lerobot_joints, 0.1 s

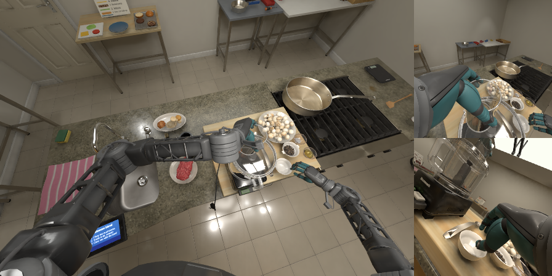R joints 7 56 -33 55 -22 60 58, 454 -453 1062, 35 42 -84, 53 64 55, 26, tips 15 26 124, 21 67 125, 4 68 125, -12 68 122. L joints 53 18 -69 115 21 -76 101, 474 -135 1368, 6 -62 -78, -100 -9 -1, 89, tips 16 6 125, 21 -100 126, 4 -95 126, -13 -93 122. Torso joints 708. Base. Camera 219 10 1850, 41 7 -91, 17 -99 0
{"right_j1.pos": 6.6, "right_j2.pos": 55.8, "right_j3.pos": -33.0, "right_j4.pos": 55.0, "right_j5.pos": -21.8, "right_j6.pos": 60.0, "right_j7.pos": 57.7, "right_grip.pos": 27, "right_thumb_x.pos": 15.0, "right_thumb_y.pos": 26.1, "right_thumb_z.pos": 124.1, "right_index_x.pos": 21.1, "right_index_y.pos": 67.2, "right_index_z.pos": 125.1, "right_middle_x.pos": 4.1, "right_middle_y.pos": 67.6, "right_middle_z.pos": 125.0, "right_ring_x.pos": -12.3, "right_ring_y.pos": 67.8, "right_ring_z.pos": 121.5, "left_j1.pos": 53.5, "left_j2.pos": 17.5, "left_j3.pos": -68.8, "left_j4.pos": 114.9, "left_j5.pos": 21.2, "left_j6.pos": -76.1, "left_j7.pos": 101.2, "left_grip.pos": 93, "left_thumb_x.pos": 15.6, "left_thumb_y.pos": 6.1, "left_thumb_z.pos": 124.8, "left_index_x.pos": 20.6, "left_index_y.pos": -100.4, "left_index_z.pos": 125.6, "left_middle_x.pos": 3.7, "left_middle_y.pos": -95.2, "left_middle_z.pos": 126.0, "left_ring_x.pos": -12.5, "left_ring_y.pos": -92.7, "left_ring_z.pos": 121.9, "t1.pos": 708.3, "forward.pos": 0.0, "left.pos": 0.0, "turn_left.pos": 0.0}

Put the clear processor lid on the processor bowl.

{"right_j1.pos": 6.7, "right_j2.pos": 55.8, "right_j3.pos": -33.0, "right_j4.pos": 54.9, "right_j5.pos": -21.8, "right_j6.pos": 60.1, "right_j7.pos": 57.7, "right_grip.pos": 28, "right_thumb_x.pos": 15.0, "right_thumb_y.pos": 25.5, "right_thumb_z.pos": 124.0, "right_index_x.pos": 20.9, "right_index_y.pos": 67.5, "right_index_z.pos": 124.9, "right_middle_x.pos": 3.6, "right_middle_y.pos": 67.7, "right_middle_z.pos": 124.9, "right_ring_x.pos": -12.3, "right_ring_y.pos": 68.4, "right_ring_z.pos": 121.5, "left_j1.pos": 53.6, "left_j2.pos": 17.3, "left_j3.pos": -68.8, "left_j4.pos": 114.2, "left_j5.pos": 21.9, "left_j6.pos": -75.0, "left_j7.pos": 100.2, "left_grip.pos": 77, "left_thumb_x.pos": 13.9, "left_thumb_y.pos": -19.3, "left_thumb_z.pos": 127.9, "left_index_x.pos": 19.8, "left_index_y.pos": -82.4, "left_index_z.pos": 128.6, "left_middle_x.pos": 4.1, "left_middle_y.pos": -84.3, "left_middle_z.pos": 125.3, "left_ring_x.pos": -11.9, "left_ring_y.pos": -89.1, "left_ring_z.pos": 122.1, "t1.pos": 708.4, "forward.pos": -0.1, "left.pos": 0.1, "turn_left.pos": 0.0}
